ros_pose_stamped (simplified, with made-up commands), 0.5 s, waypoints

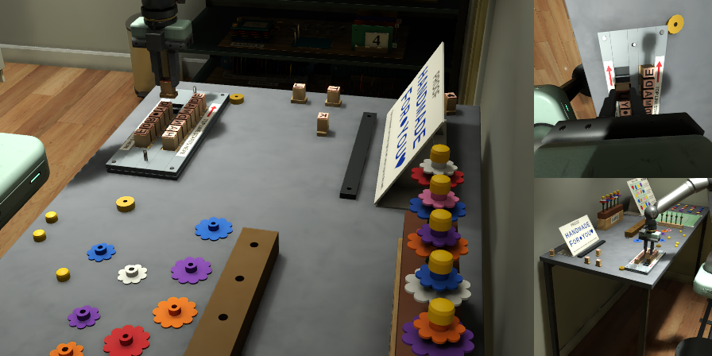R 399 258 90, 0 0 -100, 100 0 0, 23. Base. Camera 925 -948 668, -22 82 -53, 97 24 -3
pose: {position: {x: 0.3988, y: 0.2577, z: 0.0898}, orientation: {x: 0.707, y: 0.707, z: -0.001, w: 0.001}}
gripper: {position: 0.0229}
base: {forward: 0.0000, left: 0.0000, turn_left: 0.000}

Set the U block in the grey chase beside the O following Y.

pose: {position: {x: 0.3988, y: 0.2577, z: 0.0552}, orientation: {x: 0.703, y: 0.712, z: 0.003, w: 0.001}}
gripper: {position: 0.0005}
